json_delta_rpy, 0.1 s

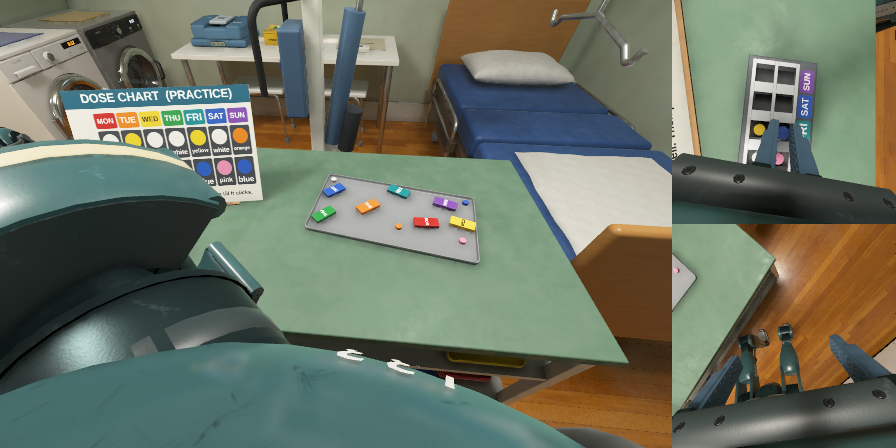R 375 -180 345, 0 0 -100, 0 -100 0, 110. L 23 681 49, 21 -36 -91, -87 -50 0, 15. Base. Head 45 47. Camera 86 56 499, 48 48 -73, 71 -71 0

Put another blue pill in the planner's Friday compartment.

{"left": {"position": {"x": 0.4, "y": -0.1, "z": -1.9}, "rotation": {"roll": 0.0, "pitch": 0.0, "yaw": -0.2}, "grip": 0.09}}
